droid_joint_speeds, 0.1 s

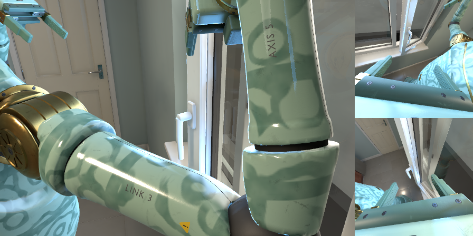R joints 0 78 71 119 -108 134 -48, 248 -402 1659, 63 45 -64, 61 -80 3, 88. L joints 78 38 -21 130 -102 109 -14, 271 94 1645, 11 -79 -60, -98 -20 8, 110. Torso joints 679. Camera -174 -586 1740, 76 49 -42, 53 -85 -3

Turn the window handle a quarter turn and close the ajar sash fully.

[0.16, -0.36, -0.64, 0.22, 1.34, -0.37, 0.78, 0.29, 0.00, 0.00, 0.00, 0.00, 0.00, 0.00, 0.01, 0.00, 0.000]
